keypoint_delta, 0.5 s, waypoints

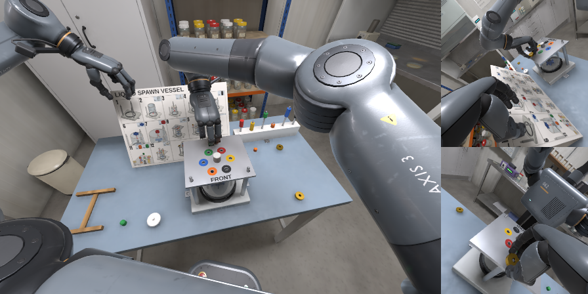R -25 343 351, 1 100 -7, 24 -7 -97, 20, tips 16 27 123, 25 65 125, 6 64 124, -13 40 64. L -330 260 461, 0 100 0, -99 0 -17, 40, tips 16 -18 123, 26 -75 125, 6 -75 125, -13 -40 67. Base. Head 10 48. Camera 541, 0 74 67, 100 0 0

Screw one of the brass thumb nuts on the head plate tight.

R503500495512499486469501520t504525492i499487496m500488495r500500495 L500500500496500499505500500t500501500i500500500m500500500r500500500 B500500500
